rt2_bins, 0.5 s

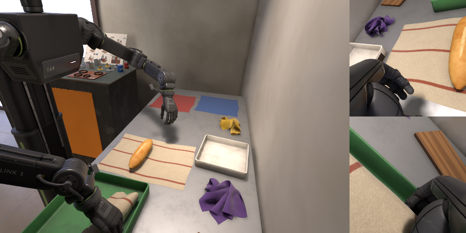R 505 -366 844, -17 0 -99, 99 0 -17, 55, tips 14 -11 103, 17 58 106, 3 56 106, -11 53 102, -23 50 92. L 501 150 912, -26 0 -97, -69 70 19, 32, tips 13 -17 104, 17 -61 105, 3 -62 106, -10 -63 102, -23 -64 92. Base. Camera 755 -643 1383, -22 85 -48, 97 26 3

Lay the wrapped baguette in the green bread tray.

0 116 128 121 128 128 128 128 128 128 128 128 128 128 128 128 128 128 128 128 128 128 128 128 128 128 128 128 128 153 128 128 128 128 128 128 128 128 128 128 128 128 128 128 128 128 128 128
